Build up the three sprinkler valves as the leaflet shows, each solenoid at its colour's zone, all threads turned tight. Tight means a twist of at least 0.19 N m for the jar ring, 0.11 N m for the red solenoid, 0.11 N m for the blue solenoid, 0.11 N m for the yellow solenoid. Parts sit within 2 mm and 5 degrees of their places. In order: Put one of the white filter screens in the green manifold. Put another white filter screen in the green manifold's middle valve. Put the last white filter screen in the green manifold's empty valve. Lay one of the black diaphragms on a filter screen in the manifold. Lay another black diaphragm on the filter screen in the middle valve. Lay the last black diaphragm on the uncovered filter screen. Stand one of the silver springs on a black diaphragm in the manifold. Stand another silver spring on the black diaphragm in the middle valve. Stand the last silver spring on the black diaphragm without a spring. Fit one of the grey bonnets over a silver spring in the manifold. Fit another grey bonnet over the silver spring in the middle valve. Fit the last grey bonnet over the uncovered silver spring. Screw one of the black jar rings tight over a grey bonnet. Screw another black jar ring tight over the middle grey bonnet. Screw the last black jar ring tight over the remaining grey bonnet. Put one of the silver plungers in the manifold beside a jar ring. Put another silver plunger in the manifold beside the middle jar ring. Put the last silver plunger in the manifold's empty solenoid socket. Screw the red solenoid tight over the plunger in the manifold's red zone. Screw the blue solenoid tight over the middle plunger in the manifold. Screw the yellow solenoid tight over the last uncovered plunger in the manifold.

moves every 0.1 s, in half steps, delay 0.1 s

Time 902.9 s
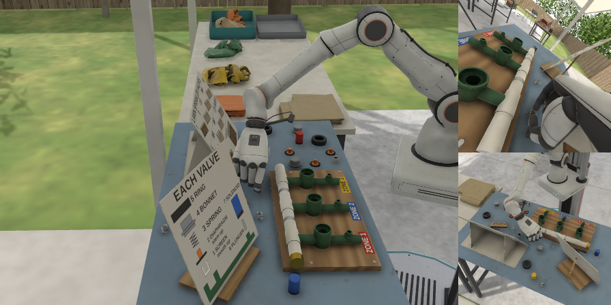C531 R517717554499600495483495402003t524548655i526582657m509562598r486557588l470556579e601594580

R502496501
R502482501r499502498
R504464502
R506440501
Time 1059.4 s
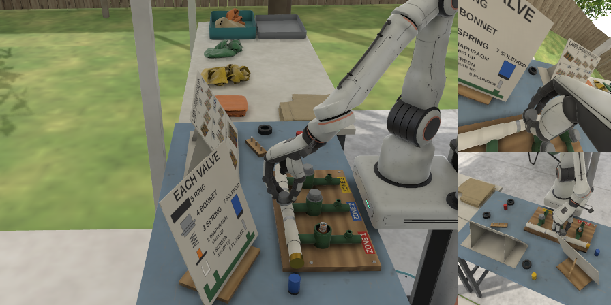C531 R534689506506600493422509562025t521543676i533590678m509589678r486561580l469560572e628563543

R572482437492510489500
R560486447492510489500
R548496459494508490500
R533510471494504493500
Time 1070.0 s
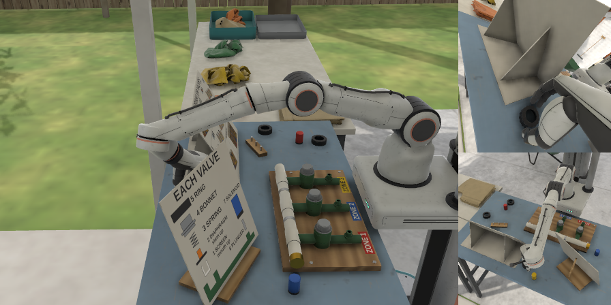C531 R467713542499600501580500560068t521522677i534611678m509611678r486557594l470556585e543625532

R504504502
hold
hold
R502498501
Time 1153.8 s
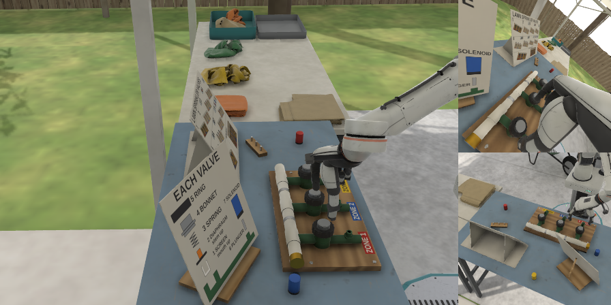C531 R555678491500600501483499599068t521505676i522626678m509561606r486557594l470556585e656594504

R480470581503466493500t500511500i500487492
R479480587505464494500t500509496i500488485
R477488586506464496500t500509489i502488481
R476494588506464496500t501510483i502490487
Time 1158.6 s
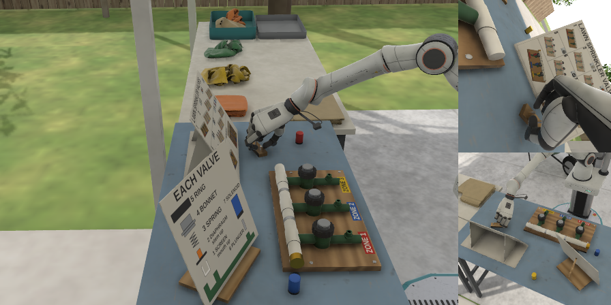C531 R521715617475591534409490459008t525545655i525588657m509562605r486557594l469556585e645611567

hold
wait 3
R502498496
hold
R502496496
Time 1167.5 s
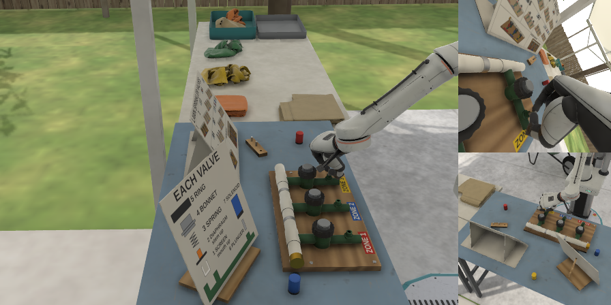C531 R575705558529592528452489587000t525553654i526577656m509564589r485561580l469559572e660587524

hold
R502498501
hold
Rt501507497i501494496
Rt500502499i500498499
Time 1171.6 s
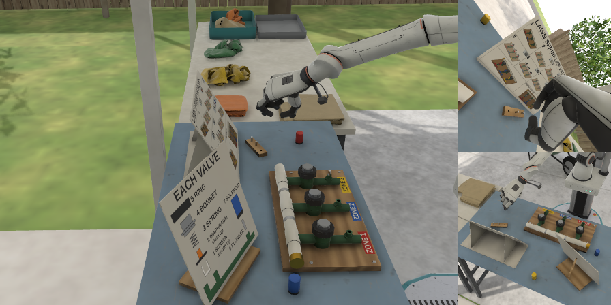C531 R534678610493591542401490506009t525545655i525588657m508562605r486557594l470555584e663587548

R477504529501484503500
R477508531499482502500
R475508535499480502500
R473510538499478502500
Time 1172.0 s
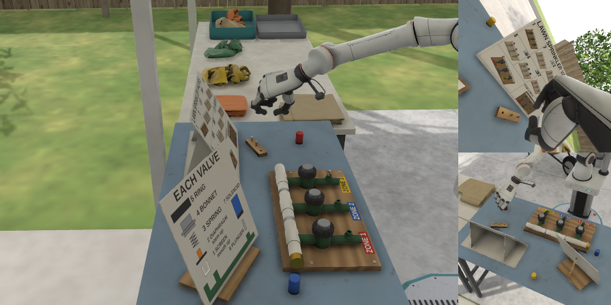C531 R529680617488591541401490494009t525545655i525588657m508562605r486557594l470555584e659592553

R467514542499474502500
R463522551499472502500
R459542554499470502500
R460558552499470502500
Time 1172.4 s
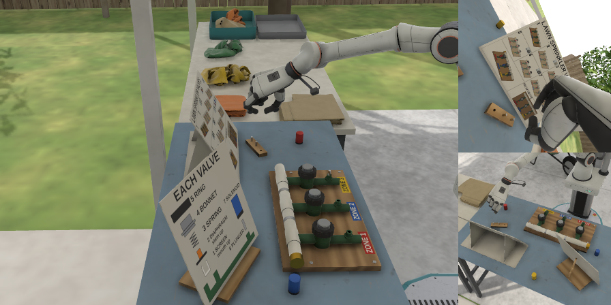C531 R521684627481590538404491474009t525545655i525588657m508562605r486557594l470555584e652601563

R470574541498476504500
R481578526498486504500
R490574513499492502500
R496562505499496502500
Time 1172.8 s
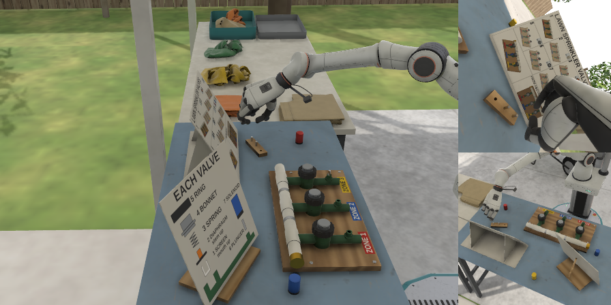C531 R515700635476591534409491460009t525545655i525588657m508562605r486557594l470555584e643619573

R500542500
R503526499
R502512496
hold
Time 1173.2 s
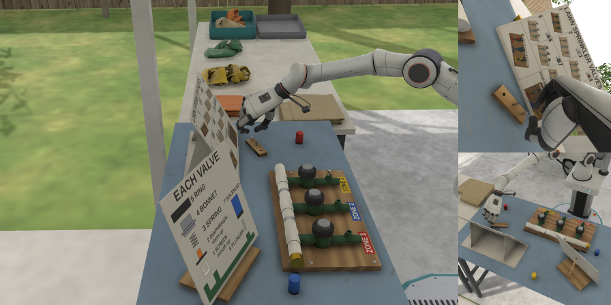C531 R514708635475591534409490459009t525545655i525588657m508562605r486557594l470555584e641625576

hold
hold
R503498499
hold
hold
R502498496
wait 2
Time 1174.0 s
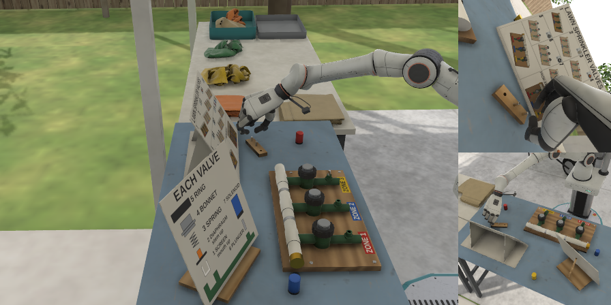C531 R514709635475591534409490459009t525545655i525588657m508562605r486557594l470555584e641625575

R503496499
hold
R503502499
R501514498
R499524497
R499524497
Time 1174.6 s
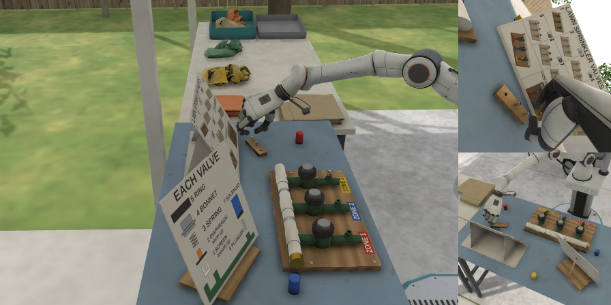C531 R514710635475591534409490459009t525545655i525588657m508562605r486557594l470555584e641625576

R502518496
R504514497
R503508499
hold
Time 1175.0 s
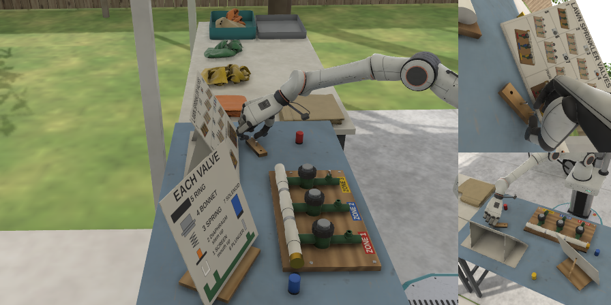C531 R514715635475591534409490459009t525545655i525588657m508562605r486557594l470555584e640627576

hold
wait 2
Rt500504500i500497500
Rt500506500i500495500
Rt500506500i501494500
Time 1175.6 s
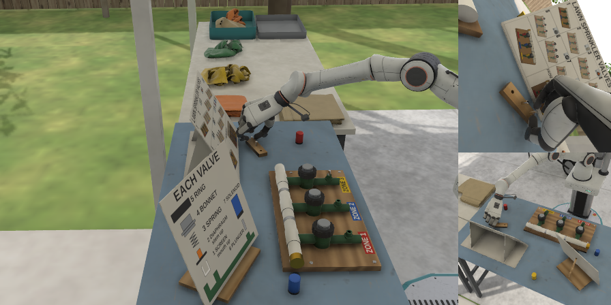C531 R514716635475591534409490459008t525546655i525587657m508562605r486557594l470555584e640628576

Ri501494499
Rt500502500i501494499
Rt500502500i500495500
Rt500503500i500495500
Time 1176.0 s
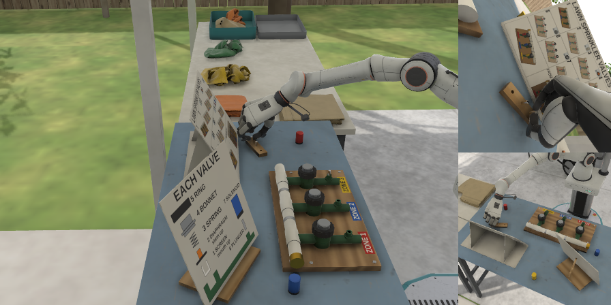C531 R514715635475591534409490459000t525552655i526580657m508562605r486557594l470555584e640628576

Rt500500499i500499499
Rt501504498i501496497m500500497r500501497l500501498
Rt501507496i501493495m500500495r500500496l501500496
Rt501508496i501492495r500500496l501501496
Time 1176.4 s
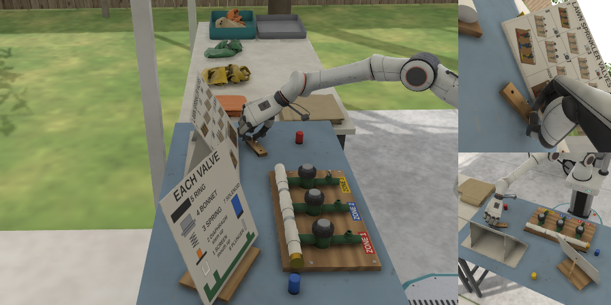C531 R514715635475591534409490459000t525552655i526579657m509562605r486557593l470555584e640628576

Rt501509496i501491496m500500495r500500496l501501496
Rm500500496r500500496l501501496
Rm500500496r500501496
Rm500500496r500501496l500501497
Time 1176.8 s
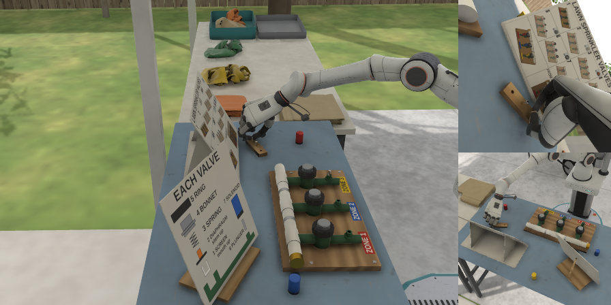C531 R514716635475591534409490459000t525553654i526577656m509562598r486557587l470557579e640628576

Rm500500496r500501496l500501497
R501488498m500500496r500501496l500501497
R501478498m500500496r500501497l500501497
R504464497
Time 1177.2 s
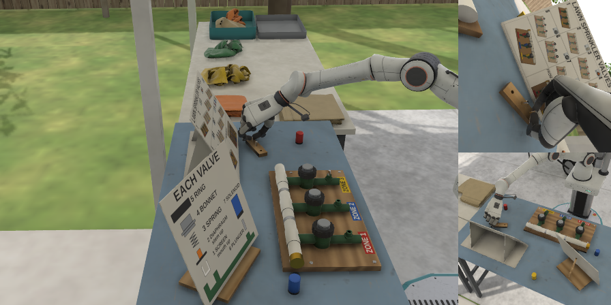C531 R514715635475591534409490459000t525553654i526577656m509562593r486558583l470558575e640628576

R505452494m500501497r499502498l500501498
R509426486501504498500
R515406474501510498500
R524402454501516498500
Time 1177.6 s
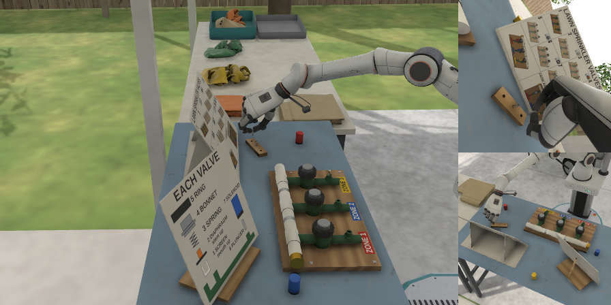C531 R515705634475591534409490460000t525553654i526577656m509563589r486560580l469559572e642622574

R532416436502522496500
R537436427501526494500
R538456425501528494500
R536472433501526494500
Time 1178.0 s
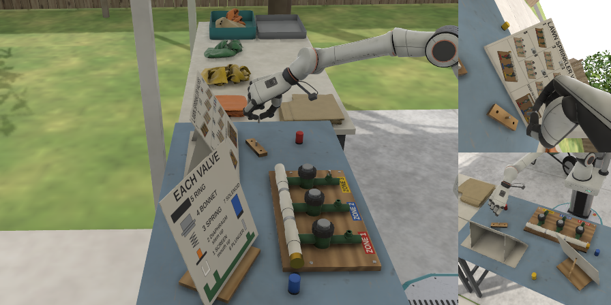C531 R521687622482591538404491475000t525553654i526577656m509563589r486560580l469559572e650602562

R532478436501522494500
R529484443501520494500
R529488443501520494500
R532490442501522494500
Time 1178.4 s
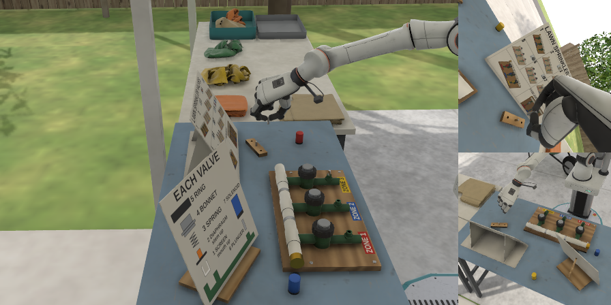C531 R528682609491591540401494492000t525553654i526577656m509563589r486560580l469559572e657592552

R533490438502524492500
R538490429502526492500
R541490422501530494500
R545492413499534493500
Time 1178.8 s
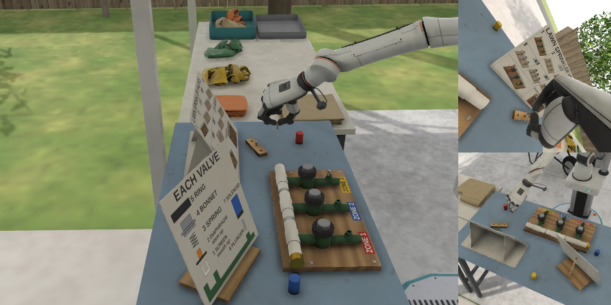C531 R535680595501591540400497509000t525553654i526577656m509563589r486560580l469559572e662587543

R549492406500538491500
R551492405500538491500
R552492403498538490500
R553494406498538490500
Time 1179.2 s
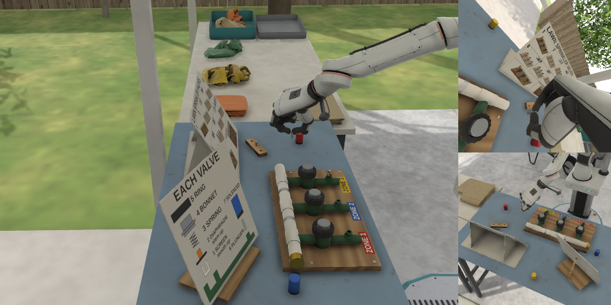C531 R546679576514592537406501535000t525553654i526577656m509563589r486560580l469559572e666583534

R551498405498538490500
R553500406495538491500
R553502406495538491500
R553506406495538491500
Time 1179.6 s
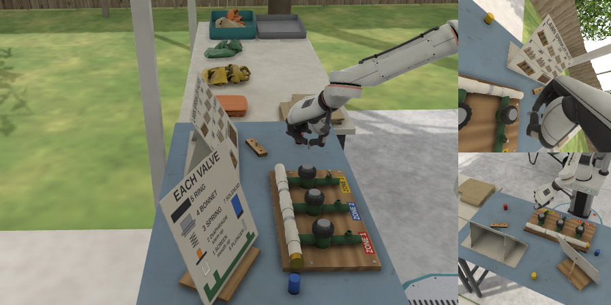C531 R557678555527592529420505559000t525553654i526577656m509563589r486560580l469559572e668583527

R552512408495536491500
R552524412494536490500
R549536419493534492500
R540556435494528493500
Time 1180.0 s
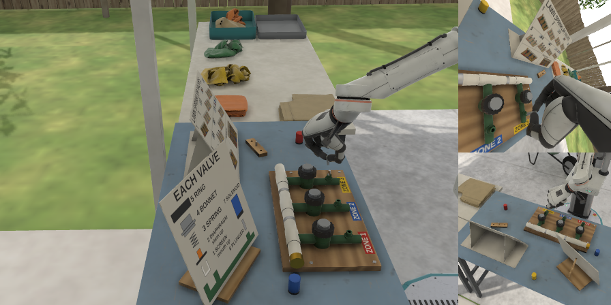C531 R569681535536592517439510578000t525553654i526577656m509563589r486560580l469559572e666584521

R529570452496518494500
R519572474498510495500
R510562487499506497500
R505544498
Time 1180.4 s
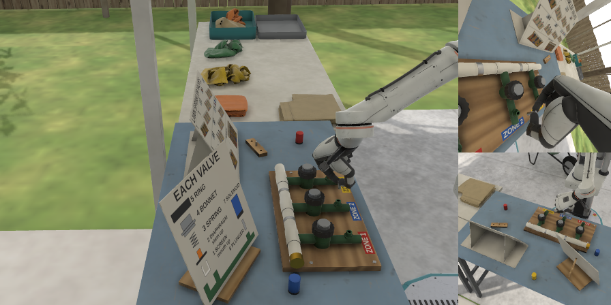C531 R575694523541591509451513586000t525553654i526577656m509563589r486560580l469559572e660588517

R504530502
R502514501497500501500
hold
hold
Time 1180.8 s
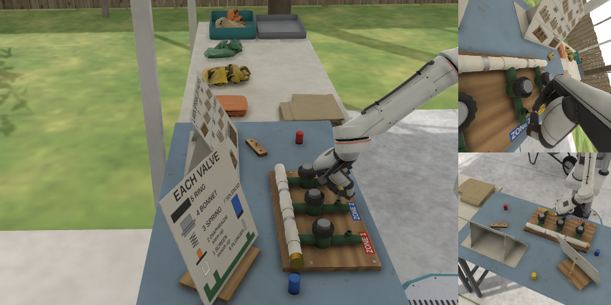C531 R576702523541591508452514587000t525553654i526577656m509563589r486560580l469559572e658590516

hold
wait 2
R503498504
hold
hold
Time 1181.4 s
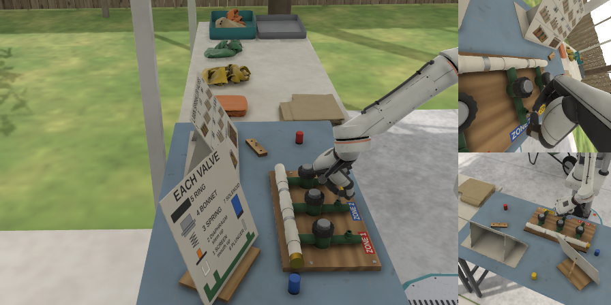C531 R575702523541591508452514587000t525553654i526577656m509563589r486560580l469559572e658590516

hold
R501502503503500504500
R501504503505500504500
R503504504
R500504504
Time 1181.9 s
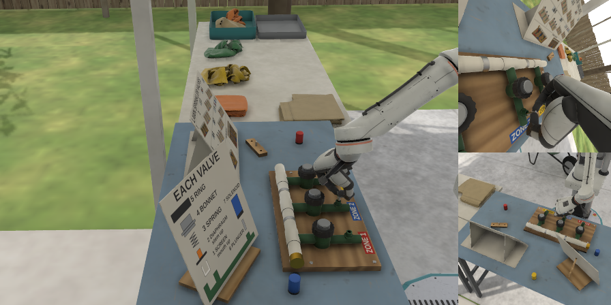C531 R575703523540591509452512587000t525553654i526577656m509563589r486560580l469559572e658590516

R500506504
R500506504
hold
hold
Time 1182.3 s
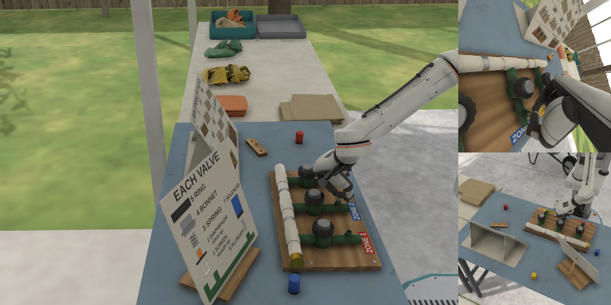C531 R575704524539591510452512587000t525553654i526577656m509563589r486560580l469559572e657590516

hold
R503498499510500507500
R504498495519500511500
R505500494523500513500
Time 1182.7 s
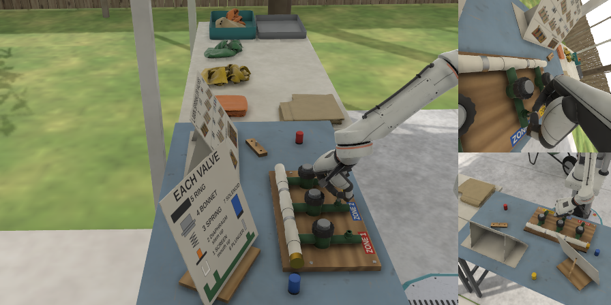C531 R575704524538592512452508587000t525553654i526577656m509563589r486560580l469559572e658590515

R505504494524500511500
R504508495520500509500
R505510498514500507500
R504506500507500503500
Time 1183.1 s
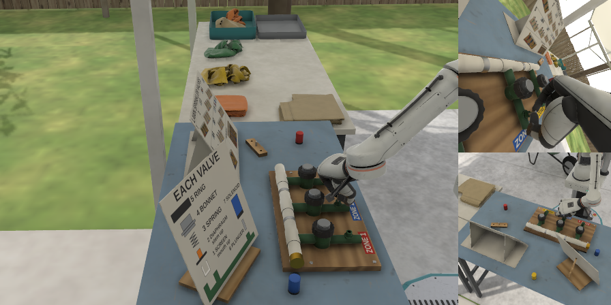C531 R575705523530592527452490587000t525553654i526577656m509563589r486560580l469559572e657591510

Rt501508497i502491495m500501500r500501499
hold
hold
Rt500504499i500496498
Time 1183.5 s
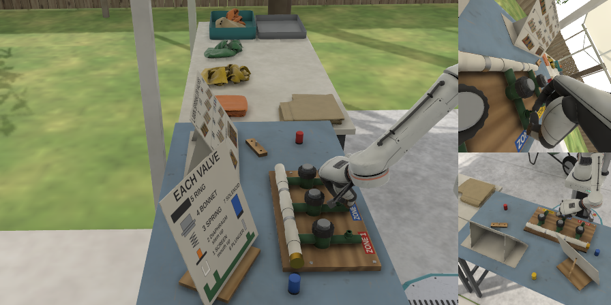C531 R575706523528591530452487587000t525553654i527577656m509564589r486561579l469559572e657592509

Rt500500499i499500500m500499500r500499500
Rt500499500i500501500
Rt500498500i500501500
Rt500498500i500502500
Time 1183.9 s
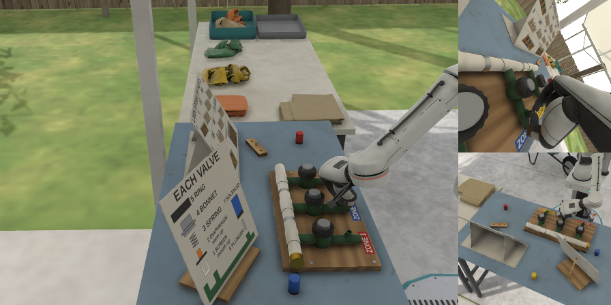C531 R575706523528591530452487587000t524552654i526579657m509563589r486560579l469559572e657592509

Rt500497500i499503500
Rt500495500i499507499m500499506r500498503l501497503
Rt500495501i499505500m500499508r500498509l501497507
Rt500498501m500501510r500498507l500498505
Rt500501500m500500504r500499505l501499508
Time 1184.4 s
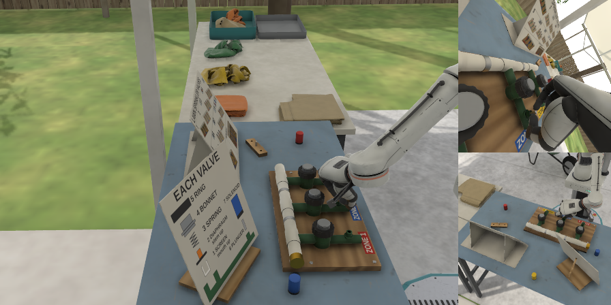C531 R575706523528591530452487587005t524547654i525585656m509562594r486558583l469556575e657592509

Rm500500503r500500503
Rt500501500m500500503r500500503l501500505
Rr500500503l500500503
Rm500500503r500500503
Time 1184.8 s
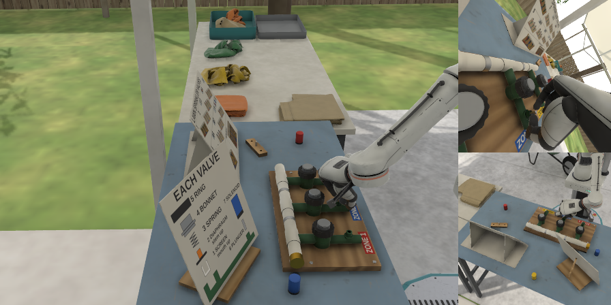C531 R575706523528591530452487587005t524548654i525586657m509562600r486557590l470555583e657592509

Rm500500503r500500503
R502490501t500498500i500502500m500500503
R502476501m500500503
R499462506500498500500t500498500
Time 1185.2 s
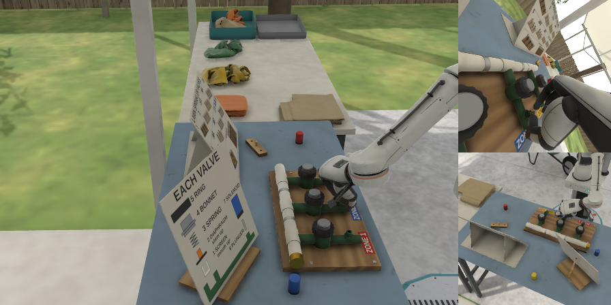C531 R575705523528591530452487587006t524547655i525587657m509562604r486557593l470555585e657592509

R496454514500494500500
R485446526500488500500
R474438541500478500500
R466436553500470500500
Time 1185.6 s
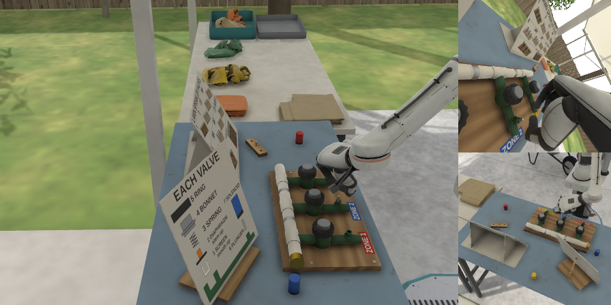C531 R573694527526591532446487583008t524546655i525588657m509562605r486557593l470555585e661588512

R464434558500464500500
R463438560500460500500
R463440560499456502500
R464448558499450502500
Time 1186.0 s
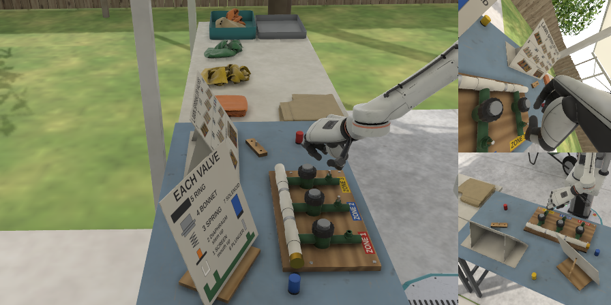C531 R564681539518591538425488565008t524546655i525588657m509562605r486557593l470555585e670582519

R466454554499446502500
R466462553499446502500
R463468555499446502500
R457470564498450504500
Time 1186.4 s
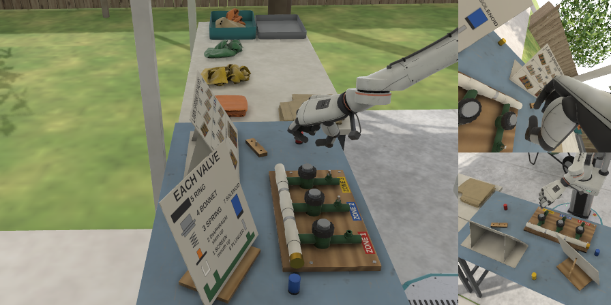C531 R555672551503591542406489531008t524546655i525588657m509562605r486557593l470555585e680577526

R449470571498460504500
R443472579498470504500
R438476586498478504500
R438484590498484504500
